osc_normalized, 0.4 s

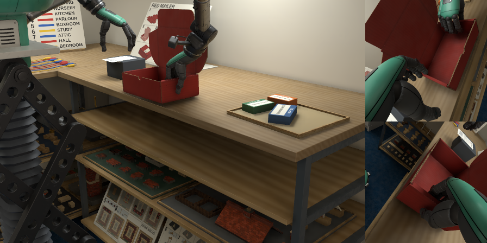R 471 -74 862, 0 -1 -100, 0 100 -1, 4, tips 16 45 123, 21 63 125, 4 63 123, -13 63 120, -27 62 110. L 424 188 973, 1 -1 -100, -77 64 -1, 73, tips 15 -3 124, 21 -91 126, 4 -91 125, -13 -91 122, -27 -92 108. Base. Camera -384 -1075 1205, 62 71 -32, 75 -66 -1

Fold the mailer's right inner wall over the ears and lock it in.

[0.000, 0.000, 0.000, 0.000, 0.000, 0.000, 1.00, 0.000, 0.000, 0.000, 0.000, 0.000, 0.000, 0.000, 0.000, 0.000, 0.000, 0.000, 0.000, 0.000, 0.000, 0.000, 0.001, -0.002, 0.000, 0.000, 0.000, 0.000, -0.51, 0.000, 0.000, 0.000, 0.000, 0.000, 0.000, 0.000, 0.000, 0.000, 0.000, 0.000, 0.000, 0.000, 0.000, 0.000, 0.232, -0.458, -0.004]
